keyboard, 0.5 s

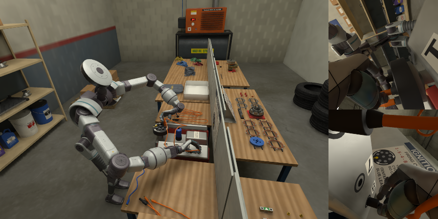R 242 1063 1078, 87 48 -12, 38 -49 79, 6, tips 19 42 154, 34 70 155, 9 65 155. L -37 982 1394, -21 17 -96, 97 18 -18, 5, tips 19 -47 152, 38 -70 155, 8 -73 156. Base. Camera 1148, -2 52 85, 100 4 0

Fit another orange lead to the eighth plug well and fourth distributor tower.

R> a2 r18 s10 x6 index 0 -1 -1 middle 0 -1 -1 L> a1 f5 x5
